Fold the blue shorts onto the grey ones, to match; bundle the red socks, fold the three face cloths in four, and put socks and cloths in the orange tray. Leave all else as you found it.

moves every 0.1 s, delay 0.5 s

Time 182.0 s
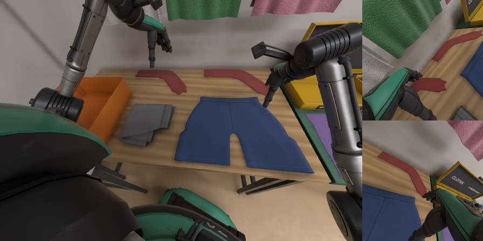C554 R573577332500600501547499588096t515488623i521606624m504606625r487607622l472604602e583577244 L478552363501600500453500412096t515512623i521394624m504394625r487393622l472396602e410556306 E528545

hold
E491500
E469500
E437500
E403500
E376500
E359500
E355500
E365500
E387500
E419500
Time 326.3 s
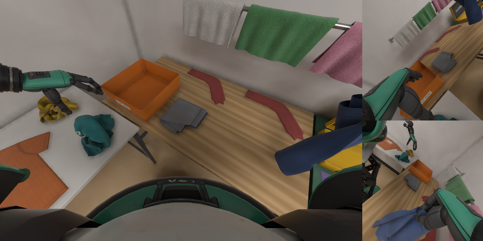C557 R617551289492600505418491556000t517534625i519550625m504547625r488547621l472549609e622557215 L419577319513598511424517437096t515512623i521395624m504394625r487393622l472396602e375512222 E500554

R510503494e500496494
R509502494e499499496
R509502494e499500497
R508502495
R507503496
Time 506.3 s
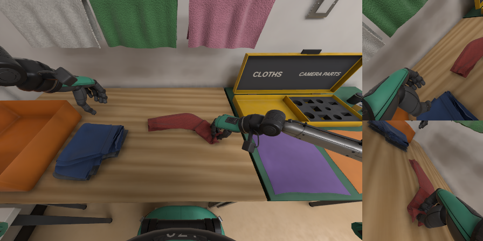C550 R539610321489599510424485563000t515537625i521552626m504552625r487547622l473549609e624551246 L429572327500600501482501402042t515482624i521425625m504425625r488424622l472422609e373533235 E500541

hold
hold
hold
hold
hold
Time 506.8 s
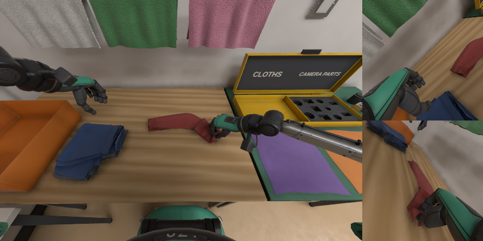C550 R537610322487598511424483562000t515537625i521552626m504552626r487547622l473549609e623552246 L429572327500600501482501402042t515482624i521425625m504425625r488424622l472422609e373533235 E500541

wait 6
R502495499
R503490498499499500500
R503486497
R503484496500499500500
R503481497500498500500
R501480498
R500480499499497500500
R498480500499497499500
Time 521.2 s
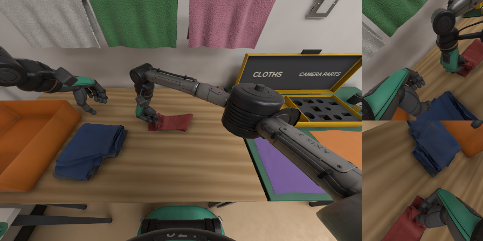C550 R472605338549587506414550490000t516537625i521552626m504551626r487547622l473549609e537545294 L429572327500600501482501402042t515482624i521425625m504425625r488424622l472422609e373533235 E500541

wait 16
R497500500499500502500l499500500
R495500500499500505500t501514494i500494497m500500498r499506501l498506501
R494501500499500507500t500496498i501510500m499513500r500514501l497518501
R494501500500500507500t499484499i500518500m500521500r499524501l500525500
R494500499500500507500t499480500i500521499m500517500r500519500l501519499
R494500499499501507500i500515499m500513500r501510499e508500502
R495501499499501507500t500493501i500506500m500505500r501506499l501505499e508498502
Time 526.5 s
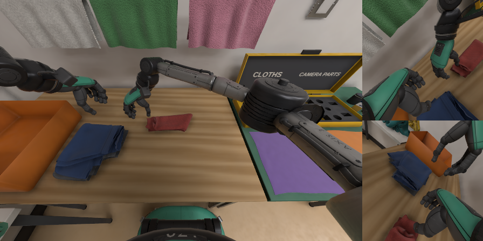C550 R459593337507600500400507496049t515515625i521579625m504579625r488580622l472581609e552544297 L429572327500600501482501402042t515482624i521425625m504425625r488424622l472422609e373533235 E500541

R531497502500505504500
R529498501500505504500
R526501501500505505500
R525502501500505505500
R524504501500504505500
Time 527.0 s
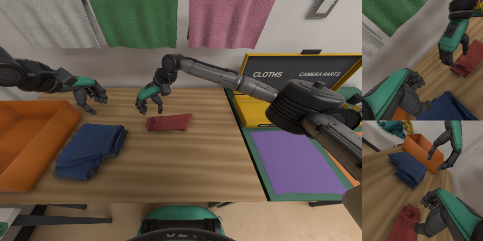C550 R474589338500600500400500505049t515515625i521579625m504579625r488580622l472581609e571545295 L429572327500600501482501402042t515482624i521425625m504425625r488424622l472422609e373533235 E500541

R522505501500504505500
R521507501500504504500
R521507501501504504500
R520508501501504505500e520504487
R518508501501504505500
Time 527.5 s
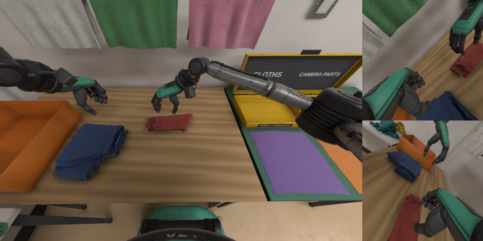C550 R488589339491600502401491514049t515515625i521579625m504579625r488580622l472581609e586548289 L429572327500600501482501402042t515482624i521425625m504425625r488424622l472422609e373533235 E500541

R517509501500503504500
R515509500500503504500
R514509501501503503500
R512508500501503503500
R507504500
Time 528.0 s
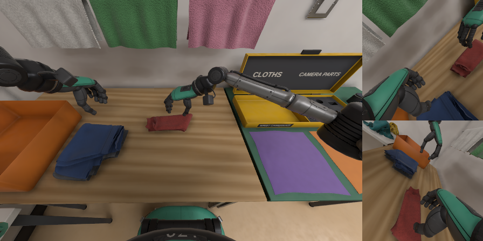C550 R499593340482598504404482521049t515515625i521579625m504579625r488580622l472581609e597551282 L429572327500600500482500402042t515482624i521425625m504425625r488424622l472422609e373533235 E500541

hold
R500500500
hold
hold
hold
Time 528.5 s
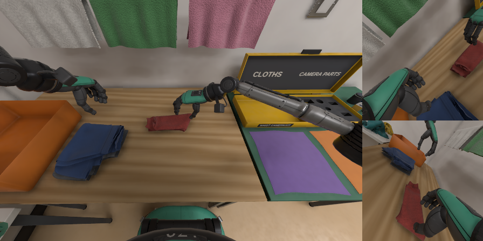C550 R506597340477597506407476526049t515515625i521579625m504579625r488580622l472581609e602553277 L429572327500600501482501402042t515482624i521425625m504425625r488424622l472422609e373533235 E500541

R500503500500499499500t500504500i500495500m500495500r500496500l500496500
R499507500499498497500t500508499i500497500m500498500
R499511500499497495500t500504500i500498500m500498500r500498500l500498500
R499513500499496495500t500504500i500498500m500499500r500498500l500499500
R499514500499496495500t501509498i500494499m500496499
R499513500499497494500t500501500i500499500m500499500
R499511500499497495500t500497500m500499500
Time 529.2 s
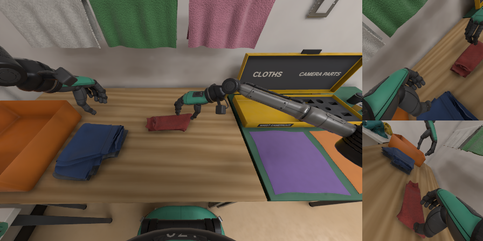C550 R506598340477597506406477525046t515516625i521577625m504577625r488578622l472579609e601554278 L429572327500600501482501402042t515482624i521425625m504425625r488424622l472422609e373533235 E500541

R500509500500497496500
R500505500
R500501500500500499500
hold
hold
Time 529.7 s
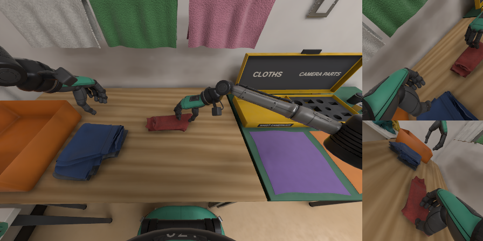C550 R506605340487599502403487520034t515524624i521573625m504574625r488575622l472578609e597555281 L429572327500600501482500402042t515482624i521425625m504425625r488424622l472422609e373533235 E500541

R500500500
R500502500
R500504500
R500505500
R500505500
R500505500
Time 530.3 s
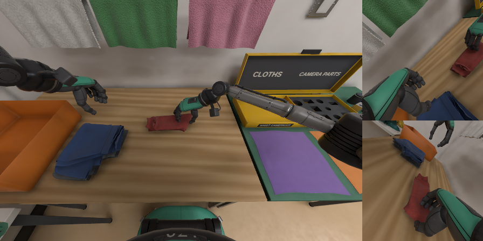C550 R506607340490599502402489518040t515520624i521575625m504574625r488575622l472578609e596555281 L429572327500600501482501402042t515482624i521425625m504425625r488424622l472422609e373533235 E500541

R500505500
R500506500
R500499500
Rm500501501
hold
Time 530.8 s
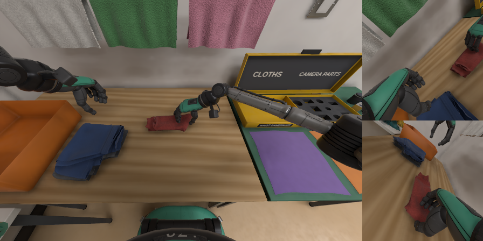C550 R506609340489599502402489518040t515520624i521575625m504574625r488575622l472578609e596556281 L429572327500600501482501402042t515482624i521425625m504425625r488424622l472422609e373533235 E500541

hold
Rm500502500
hold
R500501500
Ri500500501m499501501
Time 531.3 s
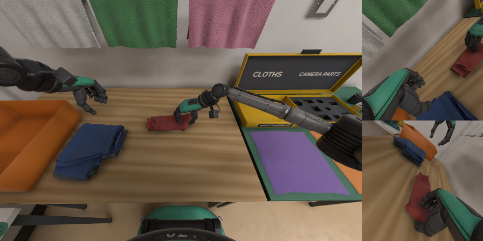C550 R506609340489599502402489518040t515519624i521575625m504574625r488575622l472578609e596556281 L429572327500600500482500402042t515482624i521425625m504425625r488424622l472422609e373533235 E500541

R500502500
hold
R500502500
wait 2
R500502500i500500499
hold
Rm501502500
Ri500501500
Rt500503500i500497500m500496500r500496500l500495500
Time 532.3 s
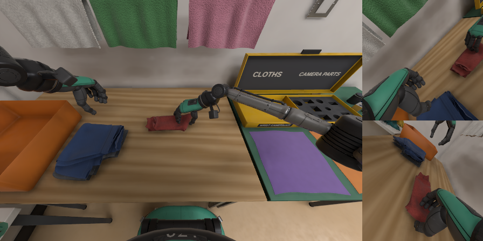C550 R506610340489599502402489518040t515519624i521574625m504574625r488575622l472578609e596556281 L429572327500600501482501402042t515482624i521425625m504425625r488424622l472422609e373533235 E500541

R500502500t500505500i500496500r500495500l500494500
Rr500495500
Rt500504500i500496500m500495500r500494500l500495500
R501503500t500504500i500496500m500495500r500494500l500495500
Ri500496500r500494500l500495500
Rt500504500i500496500m500495500r500494500l500495500
Rt500504500i500495500m500495500r500494500l500495500
Rt500504500m500495500r500494500l500495500
Rt500504500i500495500m500495500r500494500l500495500
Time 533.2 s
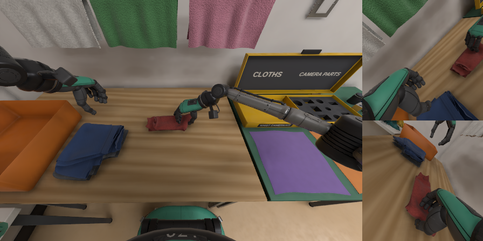C550 R506610341489599502402489518031t515524624i521571625m504570625r488568622l472570609e596556281 L429572327500600501482501402042t515482624i521425625m504425625r488424622l472422609e373533235 E500541

Rt500505500i500495500m500495500r500494500l500495500
Rt500505500i500494500m500495500r500494500l500495500
Rt500506500i500494500m500495500r500494499l501495500
R502503500t500506500i500493500m500495500r500494499l501495500
Rt500507499i500492499m500494499r500494499l500495500
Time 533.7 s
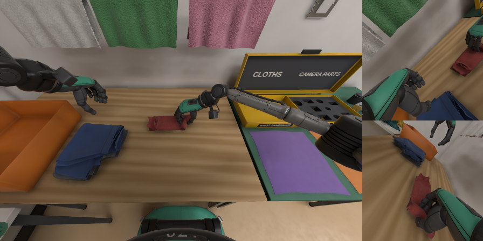C550 R505610341489599502402489518022t515529624i521566625m504565625r488559622l472563609e596556281 L429572327500600501482501402042t515482624i521425625m504425625r488424622l472422609e373533235 E500541

Rt500508499i500491499m500494500l500495500
Rt500507499i500496499m500494500r500497500l500495500
R501503499t500503499m500494500
Rt501510498i499492498m500497499r500501500l501500500
Rt502518494i499487496m501495497l500501500
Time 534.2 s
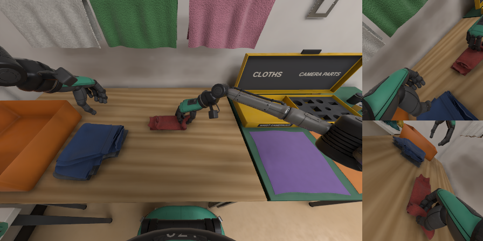C550 R505609341489599502402489518013t515533625i521562627m504560626r487551622l473555609e596556281 L429572327500600501482501402042t515482624i521425625m504425625r488424622l472422609e373533235 E500541

R502503500t503526490i499484494m501494496
Rt503526490i499484494m501493497r500499500
R501503500
R500503500m500493497
R499503500500500501500
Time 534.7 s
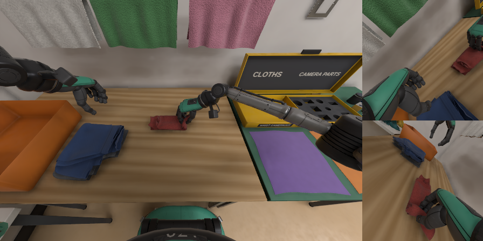C550 R505609341489599502402489518008t514534625i521558627m503557626r487549622l473550609e596556281 L429572327500600501482501402042t515482624i521425625m504425625r488424622l472422609e373533235 E500541

R498503500
R498503500500500501500r501499499
R497503500
R497502500500500501500
R496502500
R497502500500500502500
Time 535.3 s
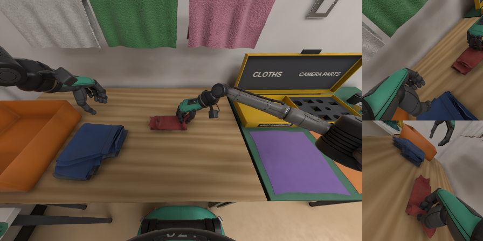C550 R505609341488599503402488518004t514537625i521557626m504556626r487550623l472551609e596557281 L429572327500600501482501402042t515482624i521425625m504425625r488424622l472422609e373533235 E500541

R497502500
R497502500
R496502500500500501500
R496502500500500502500
R497502500
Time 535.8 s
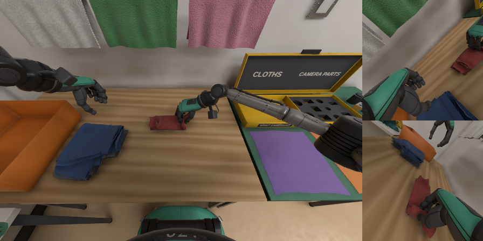C550 R504609341486599503403486518004t514537625i521557626m504556626r487550622l472551609e595557281 L429572327500600501482501402042t515482624i521425625m504425625r488424622l472422609e373533235 E500541

R498502500500500501500
R498502500
hold
hold
hold
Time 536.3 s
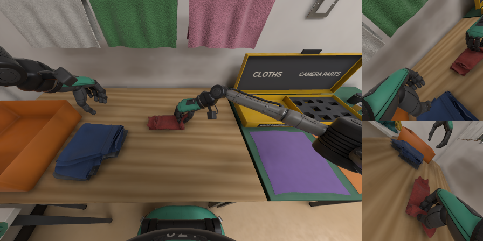C550 R502609341484599503403483518004t514537625i521557626m504556626r487550622l472551609e595558281 L429572327500600501482501402042t515482624i521425625m504425625r488424622l472422609e373533235 E500541

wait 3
R499497500
R498494500499499499500
R496491500499498498500
R495489500499499497500
R496487501499499496500
R495487500499499496500
R494488500499499496500
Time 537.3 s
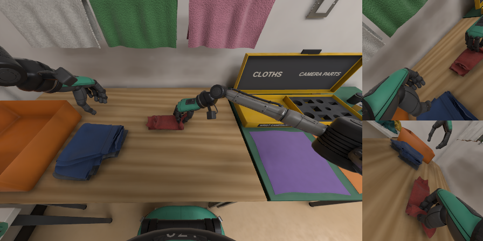C550 R502608341484599503403484517004t514537625i521557626m504557626r487551622l472551609e594558281 L429572327500600501482501402042t515482624i521425625m504425625r488424622l472422609e373533235 E500541

R493489500499498496500
R492490500499498495500
R490490500499498494500
R488490500499498493500
R487491500500498493500
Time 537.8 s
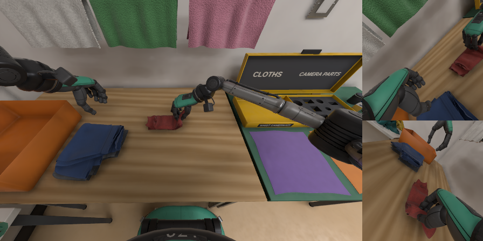C550 R499602341490600501402490515004t514537625i521557626m504557626r487551622l472551609e591554285 L429572327500600501482501402042t515482624i521425625m504425625r488424622l472422609e373533235 E500541

R486491500500498492500
R485492499499498492500
R484493499499497492500
R484495500500497492500
R484497500500498492500
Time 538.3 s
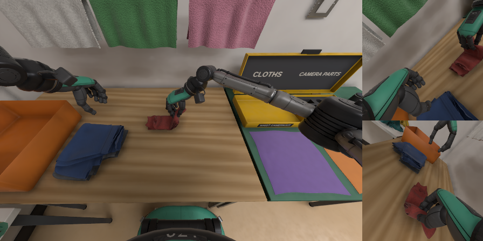C550 R494597341501600499401501512004t514537625i521557626m504556626r487551622l472551609e584549290 L429572327500600501482501402042t515482624i521425625m504425625r488424622l472422609e373533235 E500541

R484499500500498492500e474489507
R484501499500497492500e473489506
R484501499500497492500
R484503499500497492500
R484504500500497493500
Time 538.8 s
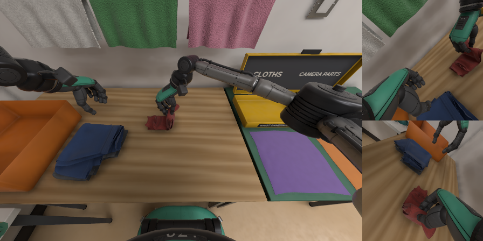C550 R486594341516599498402516507004t514537625i521556626m504556625r487551622l472551609e571544295 L429572327500600501482500402042t515482624i521425625m504425625r488424622l472422609e373533235 E500541

R485504500500498493500
R487504499500498493500
R488505499500498493500
R489506499501498494500
R490506500501498494500
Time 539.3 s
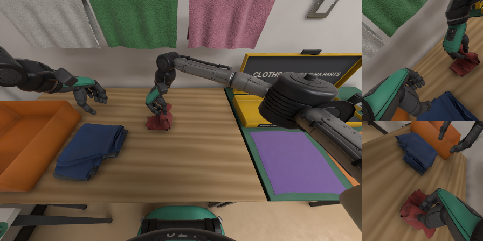C550 R478596341530595499405530502004t514537625i521556626m504556625r487551622l472551609e556541297 L429572327500600501482500402042t515482624i521425625m504425625r488424622l472422609e373533235 E500541

R491506500500498495500
R492507499500499495500
R493508499501499495500
R494507499501499496500
R494506499500499497500
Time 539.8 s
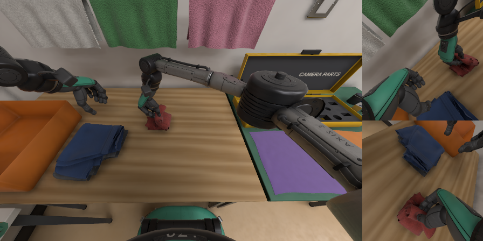C550 R473599341542591500409542499004t514537625i521556626m504556625r487551622l472551609e542540296 L429572327500600501482500402042t515482624i521425625m504425625r488424622l472422609e373533235 E500541

R497504500500499498500
hold
hold
hold
hold
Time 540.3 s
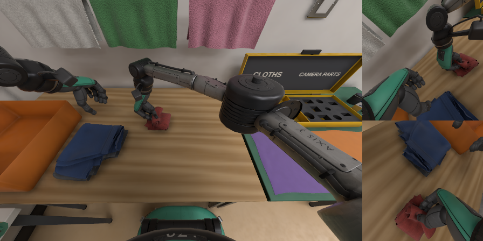C550 R469602340549587501413549497004t514537625i521556626m504556625r487551622l472551609e532541293 L429572327500600501482501402042t515482624i521425625m504425625r488424622l472422609e373533235 E500541

hold
R496501499500501501500
R493502499500501503500t502515494i500493497m500500499r500504500l499506501
R491503499501500504500t501497498i500506499m500510500r500511500l499513501
R492502500501500504500t501485500i500517500m500516500r500521500l500520500
R493502500500500504500t501482500i500517499m501516500r500519500
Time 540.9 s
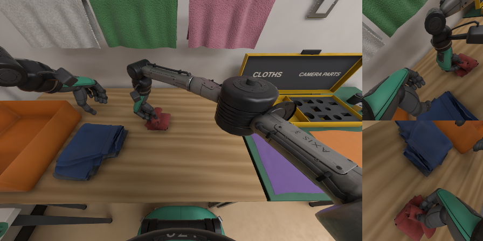C550 R469603341549587501413549497004t514537625i521556626m504556625r487551622l472551609e531541293 L429572327500600501482501402042t515482624i521425625m504425625r488424622l472422609e373533235 E500541

R493501500500500505500t500483500r500512499l501508499
R494501499500500506500t500493500i500504499m500503500r500505499l501507499
R495500500500500507500t500499500
R496501500500500507500i500499500l500504500
R495501500500500507500
